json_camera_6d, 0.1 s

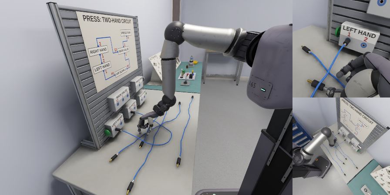R -12 171 643, -17 97 -18, -93 -10 36, 13, tips 13 21 104, 13 57 105, 6 37 62, -8 34 55. Base. Camera 479, -8 -89 -44
{"arm": {"position": [-0.012, 0.171, 0.643], "rotation": [-0.330, -0.228, -0.916, -0.929, -0.095, 0.359], "gripper": 0.013, "thumb": [0.013, 0.021, 0.104], "index": [0.013, 0.057, 0.105], "middle": [0.006, 0.037, 0.062], "ring": [-0.008, 0.034, 0.055]}, "base": [0.000, 0.000, 0.000]}

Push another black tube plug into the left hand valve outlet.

{"arm": {"position": [-0.011, 0.177, 0.645], "rotation": [-0.327, -0.220, -0.919, -0.931, -0.088, 0.353], "gripper": 0.013, "thumb": [0.013, 0.020, 0.105], "index": [0.013, 0.057, 0.105], "middle": [0.006, 0.037, 0.062], "ring": [-0.008, 0.034, 0.055]}, "base": [0.000, 0.000, 0.000]}
